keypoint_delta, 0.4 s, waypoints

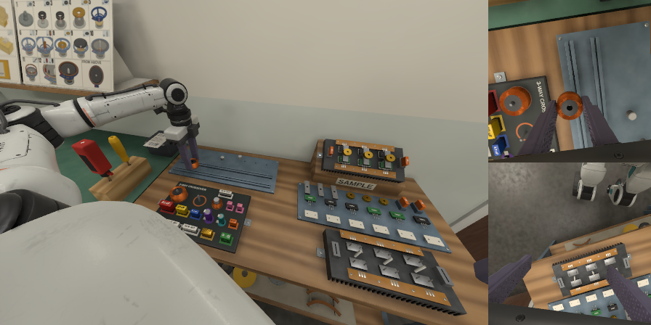R 364 239 25, 0 100 0, -75 0 66, 128. L -198 399 479, 0 100 1, 26 -1 97, 42. Base. Head 41 40. Camera 473, 0 64 77, 100 0 0

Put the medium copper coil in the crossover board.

R500500500500500500500500500 L541502378498500488503499507 B500500500
